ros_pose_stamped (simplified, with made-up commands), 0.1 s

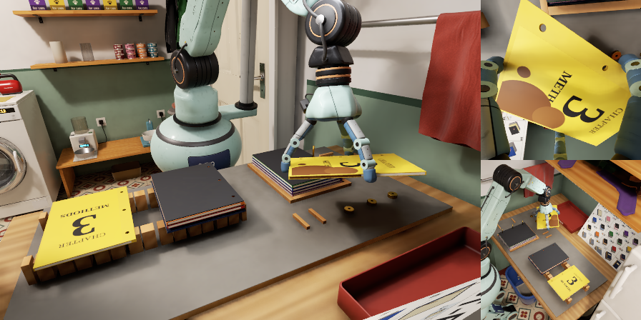R 511 103 131, 20 -6 -98, 54 84 6, 142, tips 0 -87 143, 79 44 141, -81 45 140. Base. Camera 884 -243 363, -84 36 -40, 41 91 -4
pose: {position: {x: 0.5107, y: 0.1032, z: 0.1315}, orientation: {x: 0.285, y: 0.953, z: -0.001, w: 0.104}}
gripper: {position: 0.1421}
thumb: {thumb_x: 0.0000, thumb_y: -0.0870, thumb_z: 0.1426}
index: {index_x: 0.0794, index_y: 0.0440, index_z: 0.1408}
middle: {middle_x: -0.0809, middle_y: 0.0448, middle_z: 0.1400}
base: {forward: 0.0000, left: 0.0000, turn_left: 0.000}

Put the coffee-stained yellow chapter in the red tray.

pose: {position: {x: 0.5494, y: 0.0973, z: 0.1316}, orientation: {x: 0.212, y: 0.969, z: 0.000, w: 0.125}}
thumb: {thumb_x: 0.0000, thumb_y: -0.0772, thumb_z: 0.1464}
index: {index_x: 0.0565, index_y: 0.0367, index_z: 0.1489}
middle: {middle_x: -0.0561, middle_y: 0.0364, middle_z: 0.1490}
base: {forward: 0.0001, left: 0.0000, turn_left: 0.000}
